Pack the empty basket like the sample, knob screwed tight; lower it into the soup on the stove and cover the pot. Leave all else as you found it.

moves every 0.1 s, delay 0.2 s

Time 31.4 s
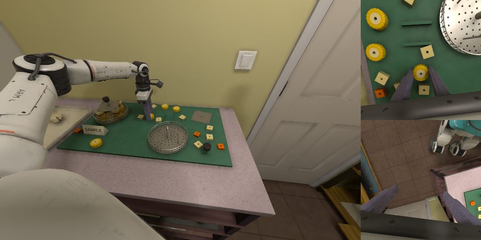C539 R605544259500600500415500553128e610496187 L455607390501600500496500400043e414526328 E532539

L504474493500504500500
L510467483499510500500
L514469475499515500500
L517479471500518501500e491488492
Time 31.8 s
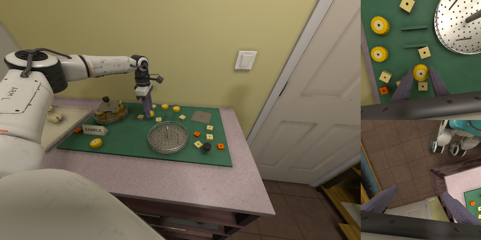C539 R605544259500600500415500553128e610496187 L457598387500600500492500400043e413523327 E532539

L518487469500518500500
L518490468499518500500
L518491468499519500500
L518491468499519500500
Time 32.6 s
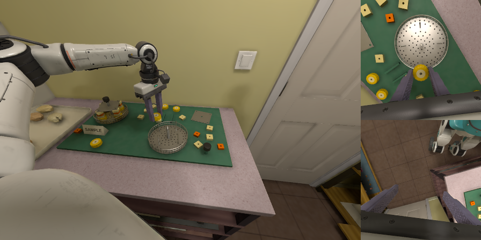C539 R604544259500600500415500553128e610496187 L472585360500600500440500420043e407517323 E532539

L501500499500501500500
hold
hold
L500505501
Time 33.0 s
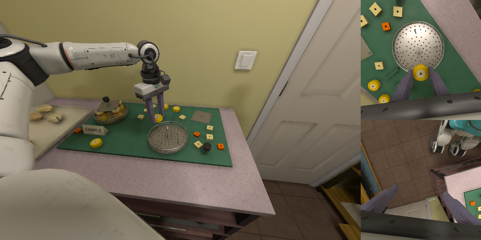C539 R604544259500600500415500553128e610496187 L473585358500600500437500422043e407517322 E532539

L500510502
L500513501
L500514500
L500518500e499502500
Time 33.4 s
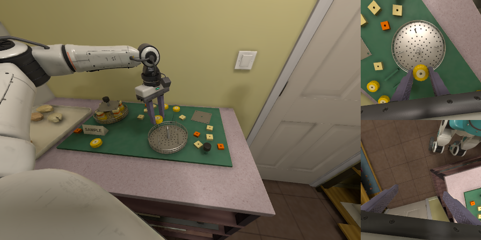C539 R605544259500600500415500553128e610496187 L473589359499600500437500422043e407518323 E532539

L499525500
L499532501
L499535501
L499535500
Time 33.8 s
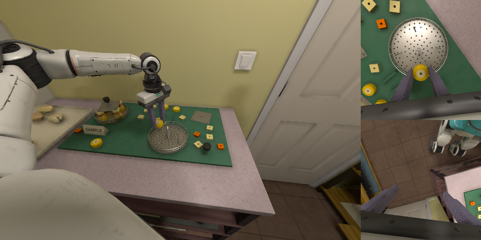C538 R605544259500600500415500553128e610496187 L473596359500600501437500422043e407520324 E532539

L499533500
L500528501
L500520501
L499511501
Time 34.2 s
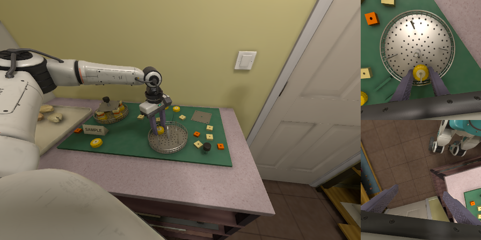C539 R605544259500600500415500553128e611496187 L473605359500600501437500422043e408523325 E532539

L499505501
L499503501
hold
L500503501
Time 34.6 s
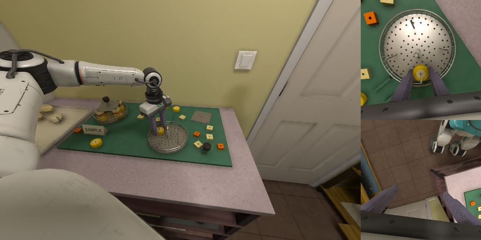C539 R605544259500600500415500553128e610496187 L473605359500600500437500422043e408523325 E532539

hold
L500503501500500500513
hold
hold
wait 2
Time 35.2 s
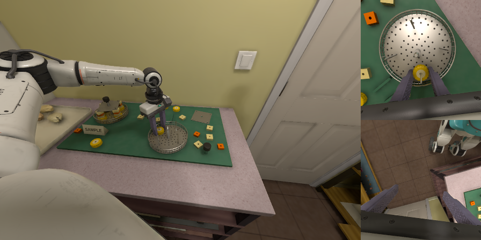C539 R605544259500600500415500553128e610496187 L473605359500600500437500422043e408523325 E532539

hold
L500499500
L500490500
L500478500e498491497
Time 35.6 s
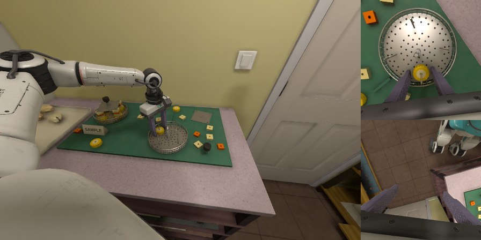C539 R605544259500600500415500553128e610496187 L473606359499600500437500422056e408523325 E532539

L500464500500499499500e498488496
L502455503499498499500e500486496
L505462512499493497500e504489499
L509475520500487495500e507493502
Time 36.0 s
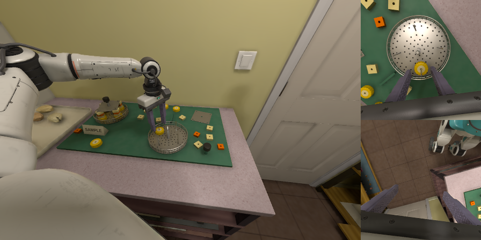C539 R605544259500600500415500553128e611496187 L473591359501600500439501421056e407519323 E532539

L510491524499484494500e507498503
L510501525499483493500e508502505
L511506526500483493500e508504505
L511508527500483493500e508504505
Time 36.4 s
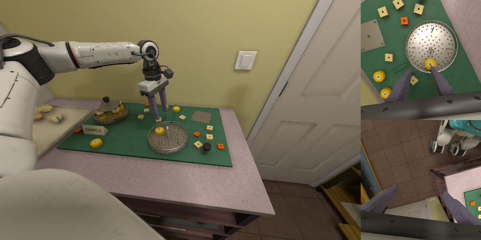C539 R605544259500600500415500553128e610496187 L477586369510600500458504409056e410517324 E532539

L511509527500483493500
L511508527500483492500
L510508527500482493500
L511508526500483493500
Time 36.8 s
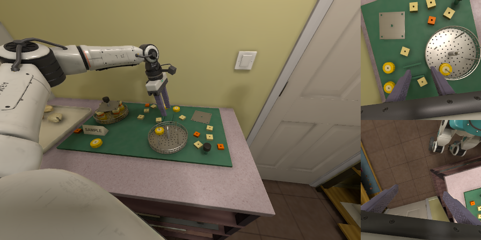C539 R604544259500600500415500553128e610496187 L482589381520598503484506401056e415520327 E532539

L511507527500483493500
L510507527500483493500
L510508527500483493500
L510508527501483492500
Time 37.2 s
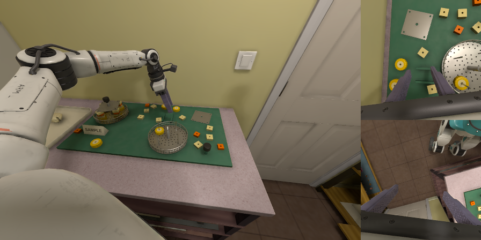C539 R605544259500600500415500553128e610496187 L487592393529595508511505401056e420523330 E532539

L510507527501483492500
L509507527500483493500
L509506523500485494500
L507505518500489495500
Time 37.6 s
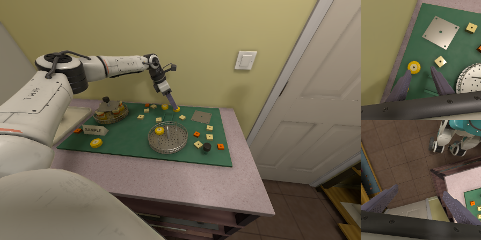C539 R605544259500600500415500553128e611496187 L492596405536592516537502407056e425527332 E532539

L503502510500494497500
L501501503
hold
L500500500
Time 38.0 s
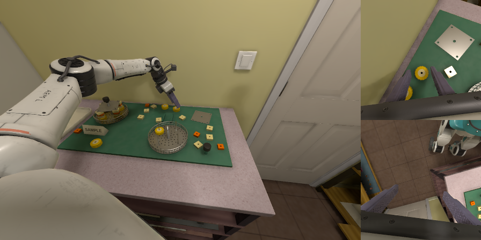C539 R605544259500600500415500553128e611496187 L494597410539590520547499412056e428528333 E532539

L500501500
L500508500501500501500
L501517499e501502500
L501520499
L500517500
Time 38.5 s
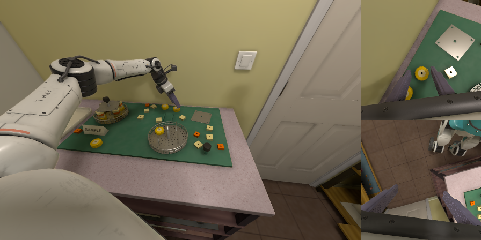C539 R605544259500600500415500553128e611496187 L494600410538590521547500412056e428529333 E532539

L499511500
hold
L500500500
hold
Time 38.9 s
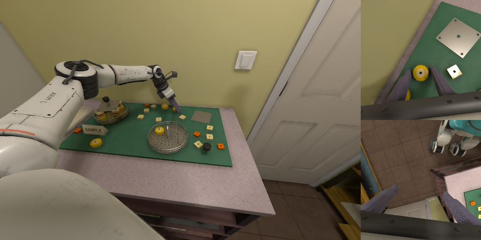C539 R605544259500600500415500553128e610496187 L494606409538590521547501412056e429531333 E532539

L500500500500500500483
hold
hold
hold
hold
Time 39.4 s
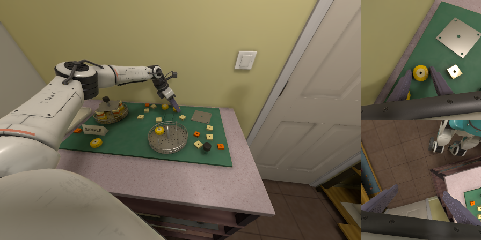C539 R604544259500600500415500553128e610496187 L494605409538590521547501412043e429531333 E532539

hold
L500498500500500500494
L500490497500499500500
L500481492500498500500
L501476477500494500500
L501476460500491500500
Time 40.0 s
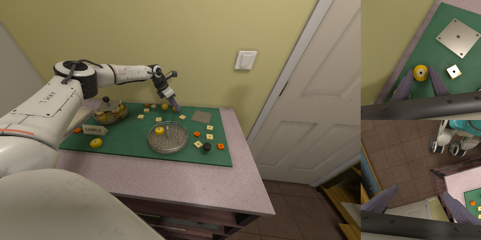C539 R604544259500600500415500553128e610496186 L494604409538590521548501412043e428530333 E532539

L501478451499489500500
L501479450499488500500e469489484
L501479450499488500500e473493485
L501479450499488500500e480491487
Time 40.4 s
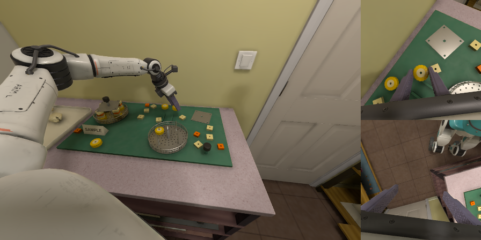C539 R605544259500600500415500553128e610496187 L494592391534590527560501420043e411520326 E532539

L501480450499489500500e487490489
L501483453499489500500
L500494466498492500500
L500504480498495500500
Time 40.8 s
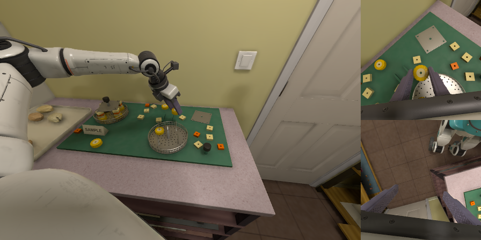C539 R605544259500600500415500553128e610496187 L494583369530590533573501432043e404516320 E532539

L501506491
L500503497
hold
hold
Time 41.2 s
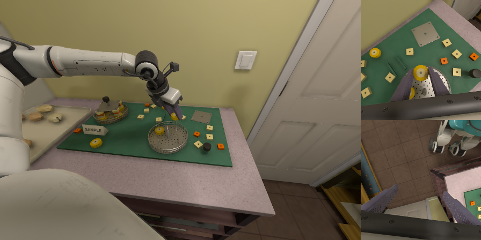C539 R605544259500600500415500553128e610496187 L494584361528590534578500437043e403516320 E532539

L500505500
L500511500
L500513500
L500514500
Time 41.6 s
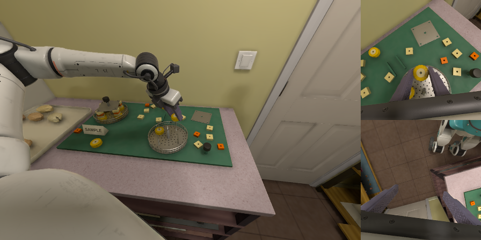C539 R604544259500600500415500553128e610496187 L494586361527590533578500437043e403517320 E532539

L500518500e499511503
L499525500e501517505
L499531500
L500534500
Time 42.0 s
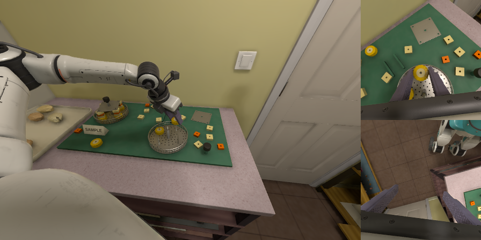C539 R605544259500600500415500553128e611496187 L494591362528590534578500437043e403519322 E532539

L500534500
L499532500
L499526500
L500519500
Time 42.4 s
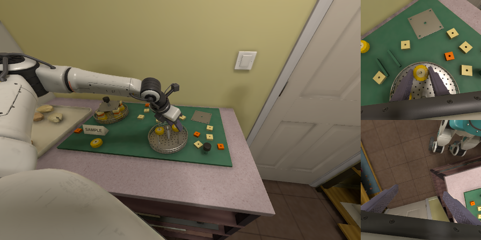C539 R605544259500600500415500553128e611496187 L494604362528590534578500437043e404525323 E532539

L499511500499500501500e502507502
L499505500e501505501
L499503499e502502501
Le501501501
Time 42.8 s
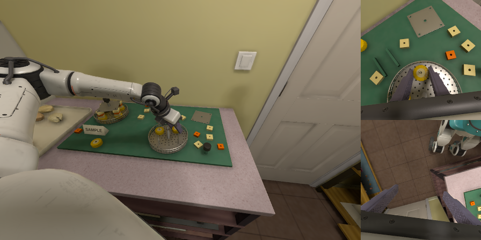C539 R605544259500600500415500553128e611496187 L494604362528589535578500437043e404527323 E532539

hold
hold
L500503500499500501513
hold
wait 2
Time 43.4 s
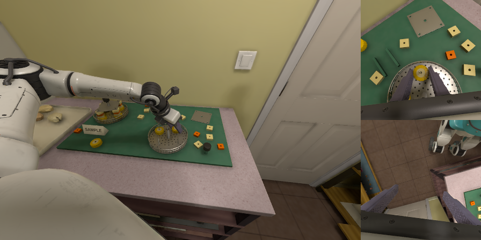C539 R605544259500600500415500553128e610496187 L494604362528590535578500437043e404527323 E532539

L500501500
hold
L500499500
L500491500
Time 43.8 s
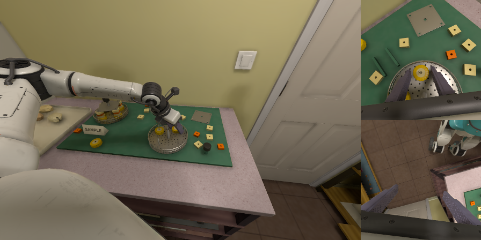C539 R604544259500600500415500553128e610496187 L494605361527590534578500437056e404527323 E532539

L500479500
L500464500
L498455504
L493462517500503500500
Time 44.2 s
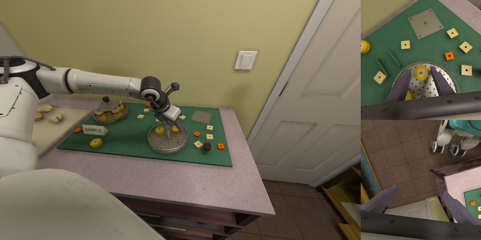C539 R605544259500600500415500553128e610496187 L494596361527590534578500437056e403525322 E532539

L489475532500507500500
L485493542499509500500e498501499
L484508546500510500500e502503502
L483514547501510500500e506505505
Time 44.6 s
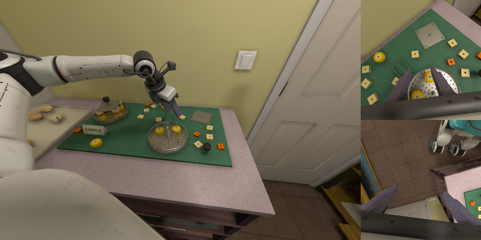C539 R605544259500600500415500553128e610496187 L491584371530590532573500432056e401523321 E532539

L483515547501510500500
L482515547501510500500
L483514547501510500500
L483513546501509501500
